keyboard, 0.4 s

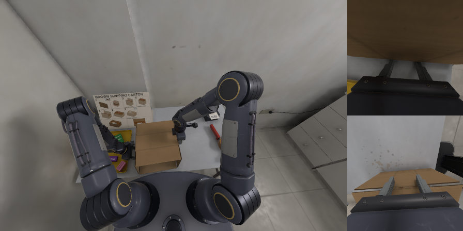R 36 694 348, 0 100 0, 17 0 -99, 60. L -268 847 296, 44 90 7, 17 0 -99, 60. Base. Camera 867, 0 79 61, 100 0 0

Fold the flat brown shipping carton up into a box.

R> a42 f3 s2 e1 L> d3 r15 w10 i2 e1 l15
